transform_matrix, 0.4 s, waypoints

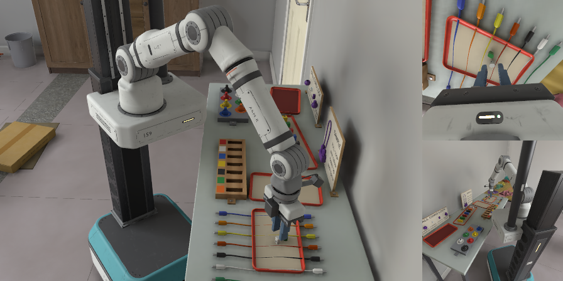R 692 62 49, -1 0 -100, 99 -17 -1, 24. Base. Camera 1222 -523 846, -68 47 -56, 57 82 0
matrix: 0.166 0.986 -0.010 0.692 0.986 -0.166 -0.003 0.062 -0.005 -0.009 -1.000 0.049; gripper: 0.024
base: 0.000 0.000 0.000

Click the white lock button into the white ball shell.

matrix: 0.159 0.987 -0.006 0.691 0.987 -0.159 -0.005 0.063 -0.006 -0.005 -1.000 0.029
